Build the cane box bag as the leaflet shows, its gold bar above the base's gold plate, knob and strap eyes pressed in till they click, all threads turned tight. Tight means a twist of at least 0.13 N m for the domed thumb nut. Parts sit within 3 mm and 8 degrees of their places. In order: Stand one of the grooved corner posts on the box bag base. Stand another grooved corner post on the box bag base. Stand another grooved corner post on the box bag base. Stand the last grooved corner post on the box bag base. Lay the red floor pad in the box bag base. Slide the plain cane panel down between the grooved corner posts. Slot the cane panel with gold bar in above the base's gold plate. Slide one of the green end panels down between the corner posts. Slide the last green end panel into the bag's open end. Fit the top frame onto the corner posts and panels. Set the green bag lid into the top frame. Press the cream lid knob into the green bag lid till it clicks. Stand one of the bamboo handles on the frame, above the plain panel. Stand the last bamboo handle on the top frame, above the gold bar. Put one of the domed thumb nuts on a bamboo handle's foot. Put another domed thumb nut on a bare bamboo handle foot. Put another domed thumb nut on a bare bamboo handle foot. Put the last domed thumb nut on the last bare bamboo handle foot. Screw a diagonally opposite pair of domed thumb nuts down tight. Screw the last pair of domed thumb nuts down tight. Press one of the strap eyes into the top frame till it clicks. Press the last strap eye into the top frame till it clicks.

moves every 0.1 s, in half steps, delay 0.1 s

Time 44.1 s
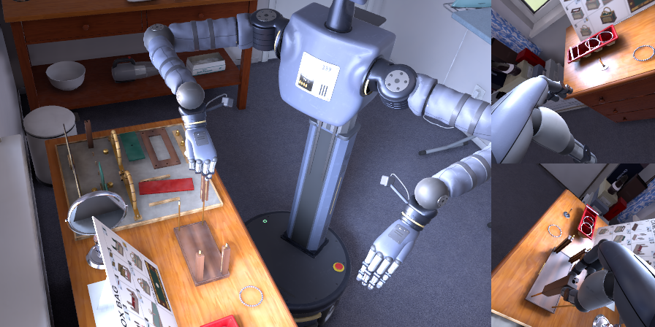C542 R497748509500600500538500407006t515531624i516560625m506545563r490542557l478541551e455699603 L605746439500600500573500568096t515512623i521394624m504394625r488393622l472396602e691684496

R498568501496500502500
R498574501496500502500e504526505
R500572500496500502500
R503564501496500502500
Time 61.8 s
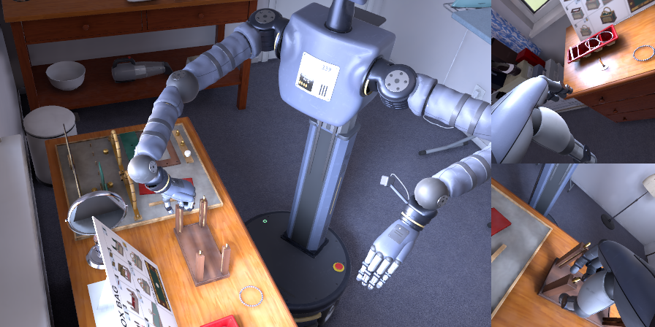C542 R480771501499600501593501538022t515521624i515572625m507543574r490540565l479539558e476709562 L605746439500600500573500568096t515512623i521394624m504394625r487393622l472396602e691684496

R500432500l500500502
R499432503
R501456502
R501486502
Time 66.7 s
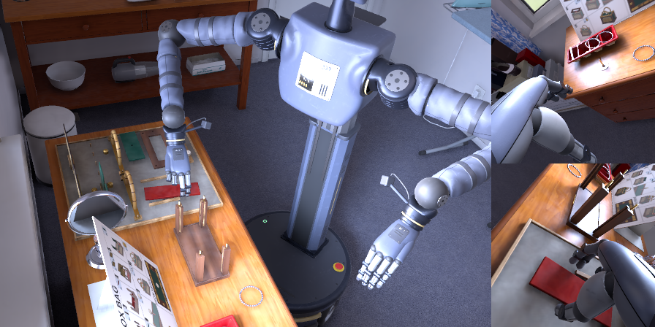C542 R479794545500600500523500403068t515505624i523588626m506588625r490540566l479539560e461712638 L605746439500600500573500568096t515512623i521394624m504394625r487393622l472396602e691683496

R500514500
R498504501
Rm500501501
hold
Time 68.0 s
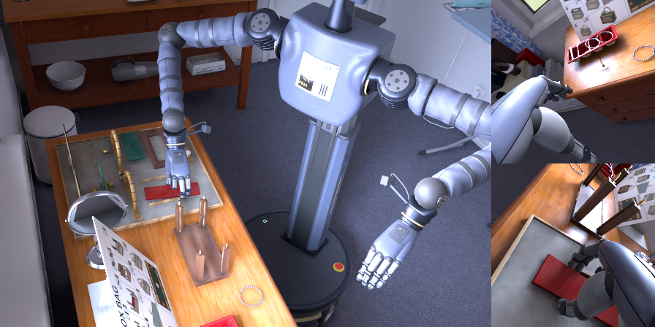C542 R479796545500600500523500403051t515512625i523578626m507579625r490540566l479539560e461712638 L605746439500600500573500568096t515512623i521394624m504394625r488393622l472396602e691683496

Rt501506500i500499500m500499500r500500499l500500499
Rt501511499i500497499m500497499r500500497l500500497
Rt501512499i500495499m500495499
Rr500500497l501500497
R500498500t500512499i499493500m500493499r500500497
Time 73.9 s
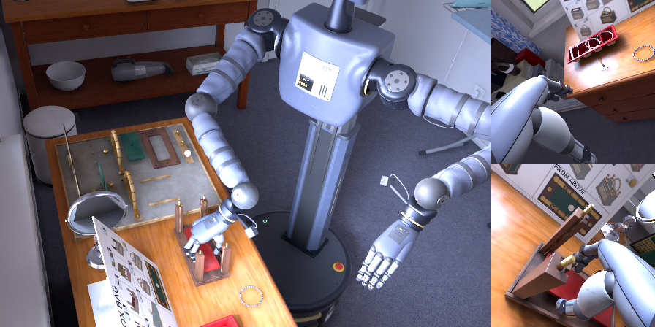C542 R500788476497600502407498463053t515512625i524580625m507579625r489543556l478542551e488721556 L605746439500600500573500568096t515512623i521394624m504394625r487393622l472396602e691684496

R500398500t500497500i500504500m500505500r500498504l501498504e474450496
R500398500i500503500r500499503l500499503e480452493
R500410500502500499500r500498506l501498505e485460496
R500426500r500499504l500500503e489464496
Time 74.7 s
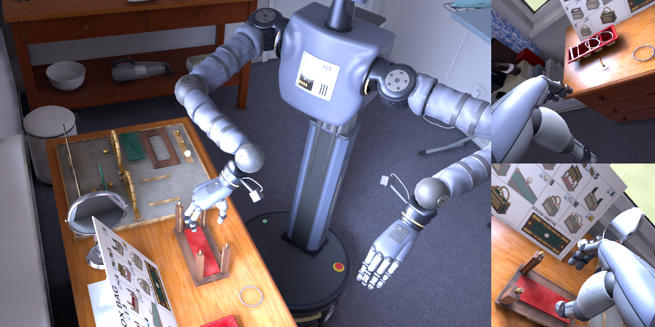C542 R500759476497600502407498463061t515509625i524584625m507585625r490541564l478540558e483708555 L605746439500600500573500568096t515512623i521394624m504394625r487393622l472396602e691683496

R497498503t500504500i500496500m499496500r500499502l501499502
R486492523t500512500i500488500m499488500
R469484546i500488500m500488500
R453486568t500511500i500488500m500488500
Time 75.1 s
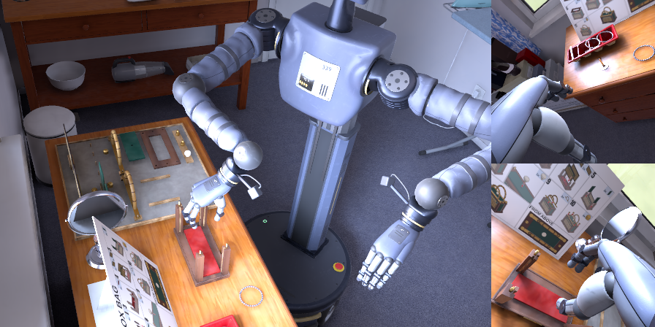C542 R497757481497600502407498462041t515518625i524574626m506574625r490540566l479539560e478708559 L605746439500600500573500568096t515512623i521394624m504394625r487393622l472396602e691683496

R441490582t500510500i500495500m500495500e435496576
R435494587t499503500i500495500m500495500e436494584
R434496585t499504500i500497500m500496500e439488591
R432498581t500502499m500498499
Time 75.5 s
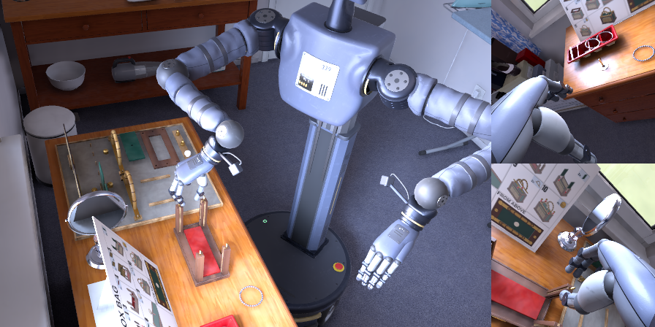C542 R484755499497600501407498462027t515525625i524567626m506567626r490540566l479539560e465707577 L605746439500600500573500568096t515512623i521394624m504394625r487393622l472396602e691683496

R432500579499500498500t501508498i499496499m500496499r500500498l500501498
R430502580t500502500i500499500m500499500r501500500l500501500
R426502577t500504499i500497499m500497499r500500499l500500499
R424500576t500498501i500501501m500501501r500500501l500500501e476482602
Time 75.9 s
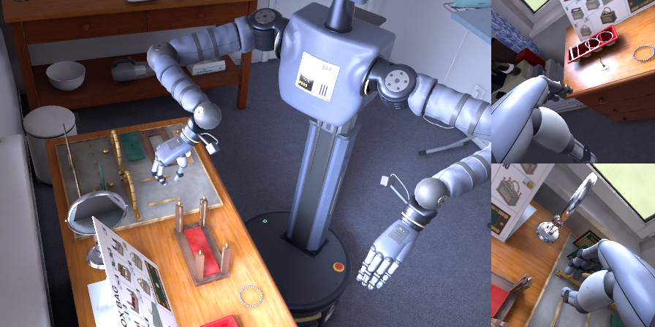C542 R468756517498600501407499462019t515530624i524564625m506564625r490540565l478539559e457705599 L605746439500600500573500568096t515512623i521394624m504394625r488393622l472396602e691683496

R423502574e482478601
R422504572e490476598
R421504571t500499500i500501500
R418504568499500498500l501500500
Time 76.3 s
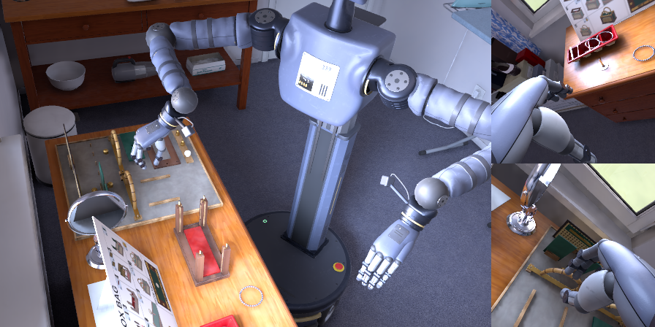C542 R451756533498600501407499462022t515528624i523565626m506565626r490540566l478539560e454701620 L605746439500600500573500568096t515512623i521394624m504394625r487393622l472396602e691683496

R417506566
R415506565
R414506563
R412508559
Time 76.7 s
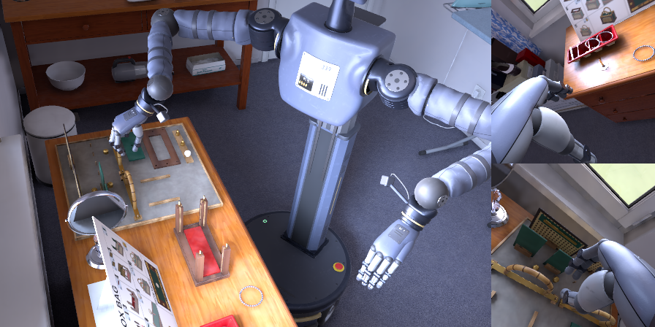C542 R433758547499600501407500462022t515528624i523566626m506565626r490540566l479539560e457697637 L605746439500600500573500568096t515512623i521394624m504394625r487393622l472396602e691683496

R411508556
R409510552
R406510549499500498500
R404512545
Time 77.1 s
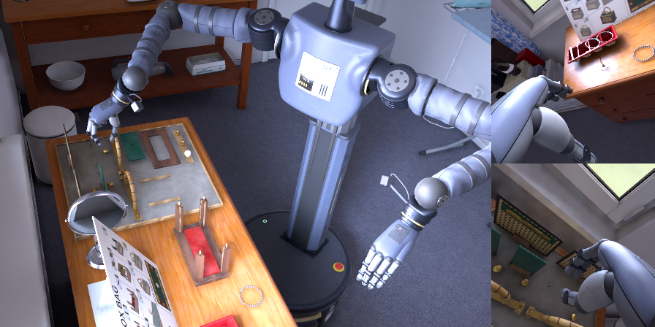C542 R413760559500600501407500462022t515528624i523566626m506565626r490540566l479539560e459695644 L605746439500600500573500568096t515512623i521394624m504394625r487393622l472396602e691683496

R404514541e500496500
R404518535e493496483
R405520527e491504473
R423524518e491516469
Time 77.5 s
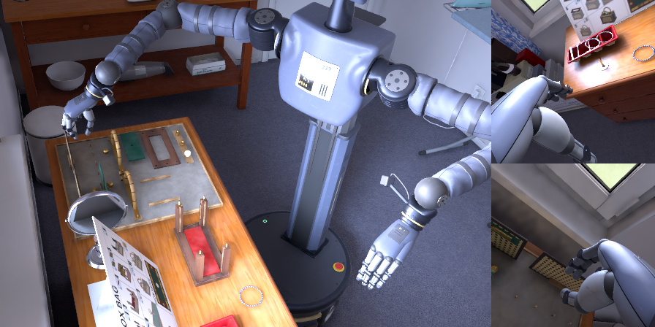C542 R392764566501600500407501462022t515528624i523566626m506565626r490540566l479539560e458695641 L605746439500600500573500568096t515512623i521394624m504394625r487393622l472396602e691684496

R446524510
R473516503
hold
R500498500
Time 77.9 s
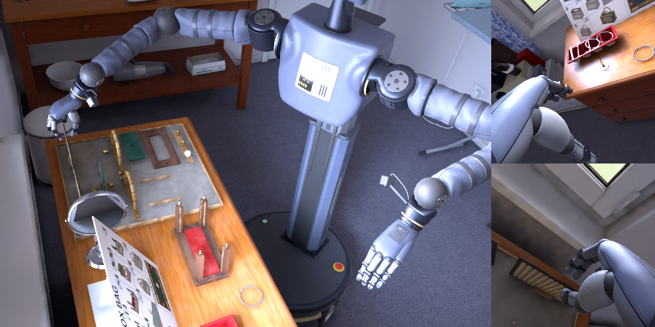C542 R384767568500600500407501462022t515528624i523566626m506565626r490540566l479539560e457698637 L605746439500600500573500568096t515512623i521394624m504394625r487393622l472396602e691684496

hold
R500502500
R499516498
R498528496
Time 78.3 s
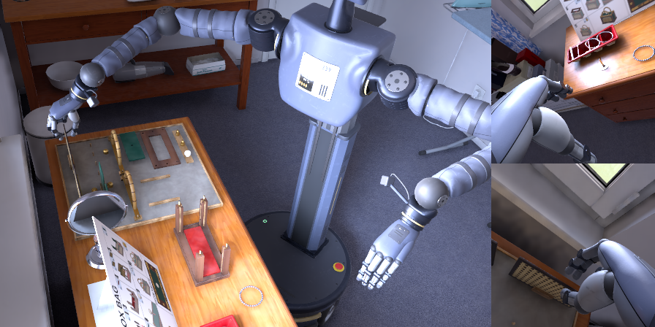C542 R384768568500600500407500462022t515528624i523566626m506565626r490540566l479539560e457698636 L605746439500600500573500568096t515512623i521394624m504394625r487393622l472396602e691684496

R499532498
R500528500
R500516500
R500506500
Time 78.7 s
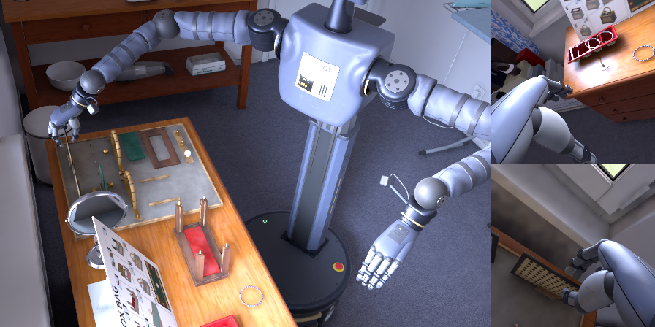C542 R384774567500600500407500462022t515528624i523566626m506565626r490540566l479539560e457700635 L605746439500600500573500568096t515512623i521394624m504394625r487393622l472396602e691684496

hold
hold
Rt500504500i500494499m500495499
Rt500505500m500494499
Ri500494500m500495500
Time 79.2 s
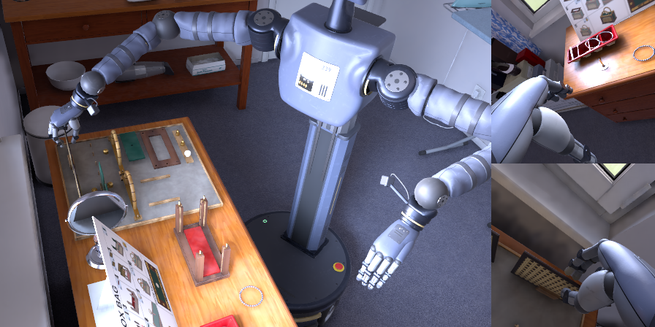C542 R384774567500600500407500462015t515531624i523561625m506561625r490540566l479539560e457700635 L605746439500600500573500568096t515512623i521394624m504394625r487393622l472396602e691684496

Rt500504500i500496500m500496500
Rt500504500i500495500m500495500
Rt500504500i500495500m500495500
Rt500504500i500495500m500495500
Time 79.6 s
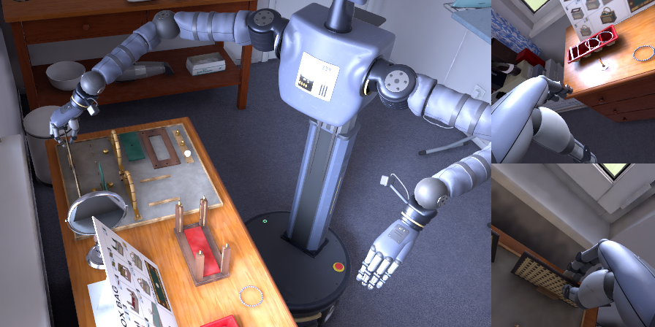C542 R384774567500600500407500462005t515536624i524556625m506555625r490540566l479539560e457700635 L605746439500600500573500568096t515512623i521394624m504394625r487393622l472396602e691684496

Rt500504500i500495500m500495500
Rt500501500i500497500m500498500
Rt500505498i499498499m500499499r500500499l500500499
Rt500508497i499498498m500498498r500500497l500500497
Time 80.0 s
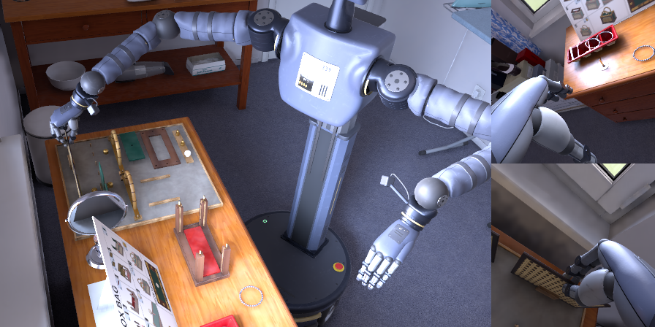C542 R384774567500600500407500462001t515537625i524552626m506553626r490540566l479539559e457700635 L605746439500600500573500568096t515512623i521394624m504394625r487393622l472396602e691684496

hold
Rt501508498i499496499m500496498r500500497l501500497
Rt501507498r500500497
R500498500l500500498
